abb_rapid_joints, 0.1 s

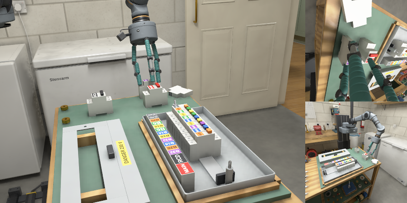R joints -14 -1 64 69 -47 67 -45, 665 34 85, 0 -42 -91, 86 -46 21, 66. Torso joints 873. Base. Camera 438 -927 428, 22 89 -40, 97 -25 -5
MoveAbsJ [-13.9,-1.1,63.7,69.0,-47.3,67.5,-45.5], vmax, fine, tool0;
g_MoveTo 65.7;
Set_torso [872.7];
Set_base [0.0,0.0,0.0];

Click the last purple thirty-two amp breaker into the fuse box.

MoveAbsJ [-13.8,-1.2,63.7,69.1,-47.3,67.2,-45.6], vmax, fine, tool0;
g_MoveTo 42.7;
Set_base [0.0,-0.1,0.0];
